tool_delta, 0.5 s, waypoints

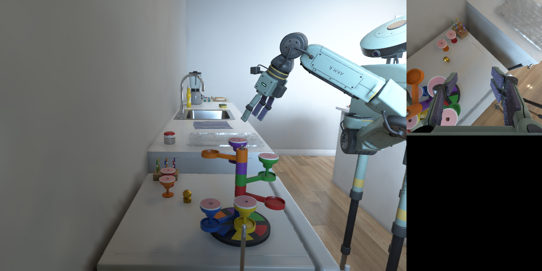R 164 142 830, -36 86 35, 69 0 72, 70. Base. Camera 1292, 0 25 97, 100 0 0

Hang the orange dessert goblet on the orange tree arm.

R549436588532500445499 B500500500
